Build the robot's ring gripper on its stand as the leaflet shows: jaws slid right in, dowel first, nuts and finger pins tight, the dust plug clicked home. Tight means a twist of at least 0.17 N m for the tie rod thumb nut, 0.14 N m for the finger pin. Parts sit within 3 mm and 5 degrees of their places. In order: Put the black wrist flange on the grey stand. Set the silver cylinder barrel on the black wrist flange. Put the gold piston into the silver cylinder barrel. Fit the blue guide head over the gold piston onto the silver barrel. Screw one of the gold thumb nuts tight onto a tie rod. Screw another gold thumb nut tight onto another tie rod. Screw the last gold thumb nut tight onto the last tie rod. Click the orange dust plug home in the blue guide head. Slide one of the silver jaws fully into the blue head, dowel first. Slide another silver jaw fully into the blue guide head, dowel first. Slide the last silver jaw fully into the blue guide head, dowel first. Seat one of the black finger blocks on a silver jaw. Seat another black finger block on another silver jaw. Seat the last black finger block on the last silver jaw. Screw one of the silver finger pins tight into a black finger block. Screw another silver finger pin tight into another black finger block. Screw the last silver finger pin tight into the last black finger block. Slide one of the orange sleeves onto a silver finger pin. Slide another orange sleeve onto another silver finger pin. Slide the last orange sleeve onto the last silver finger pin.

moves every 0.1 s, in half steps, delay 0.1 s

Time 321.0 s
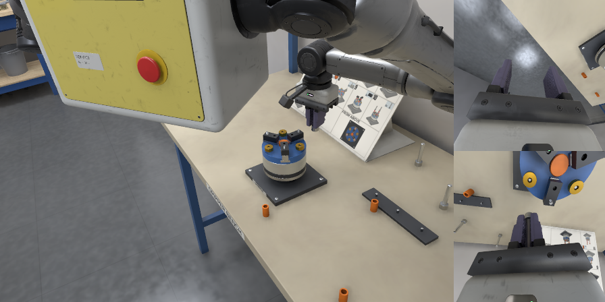C535 R546631456500600500427500568009e601582393 L453622492500600500588500453059e372564490

R453488522500472500500
R472510512500484500500
R489522505
R500518500
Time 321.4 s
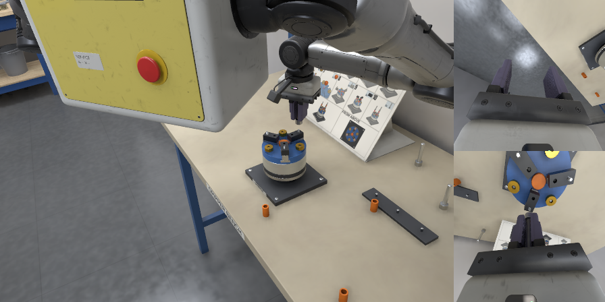C535 R537630460500600500416500554009e596582403 L453622492500600500588500453059e372564490

hold
hold
R500500500
R500504500
R500508500
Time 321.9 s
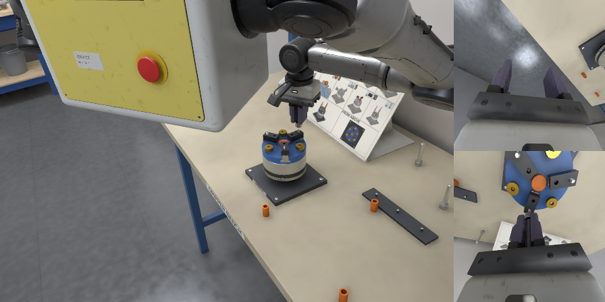C535 R537632460500600500416500555009e596583402 L453622492500600500588500453059e372564490

R500510500
R500510500
R500510500
R498508501
